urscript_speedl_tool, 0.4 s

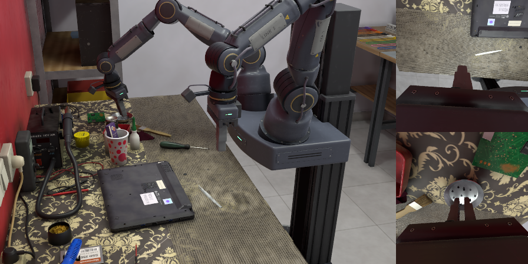R -299 711 1781, 21 97 14, -56 0 83, 9. L 62 514 1067, 0 100 -1, -24 1 97, 0. Base. Camera 747, 0 41 91, 100 -1 0

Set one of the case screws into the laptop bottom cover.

speedl(in_tool([0.006, 0.000, 0.023, 0.00, 0.00, 0.00]), a=5) # right
rq_move(233) # right
speedl(in_tool([0.000, 0.000, 0.000, 0.00, 0.00, 0.00]), a=5) # left
rq_move(255) # left
set_base([0.000, 0.000, 0.000])
